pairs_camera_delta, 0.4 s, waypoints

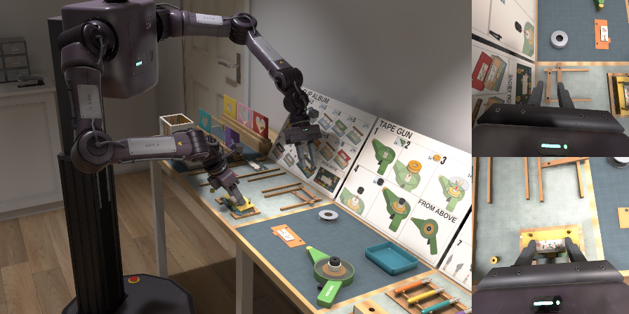R 2 125 1645, 44 72 54, 45 34 -83, 59. L 236 20 1700, 18 98 -11, -93 14 -34, 28. Camera 771, 0 -93 -38

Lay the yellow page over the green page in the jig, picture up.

R: position x=+0 y=+0 z=+0 grip=+12 | L: position x=+0 y=+9 z=+4 rotation rx=-1.0 ry=+0.2 rz=-0.4
